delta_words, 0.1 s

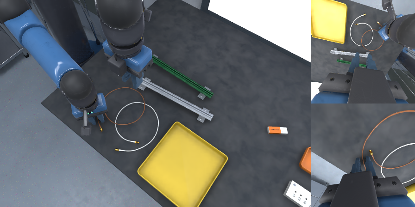R -192 693 280, 0 100 0, 96 0 30, 18. L -56 471 299, 0 100 0, -82 0 57, 24. Camera 705, 1 90 44, 100 -1 0

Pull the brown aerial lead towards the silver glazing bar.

R right 0 tipaway 0 close 18 L right 0
